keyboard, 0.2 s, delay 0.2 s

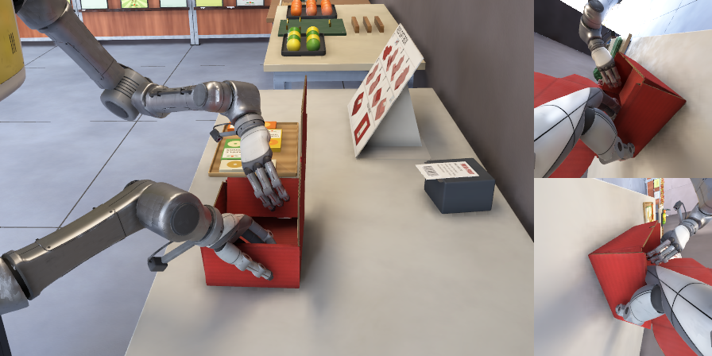R -16 591 868, 69 71 -13, 9 9 99, 3, tips 19 52 132, 23 71 134, 6 71 133, -12 70 131. L 1 573 1117, 48 86 -15, 9 13 99, 41, tips 14 -23 134, 25 -80 136, 7 -79 135, -11 -80 131. Base. Camera 627, -1 43 90, 100 3 0

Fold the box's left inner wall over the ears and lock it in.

R> x3 L> f3 w3 i1 l2 x2
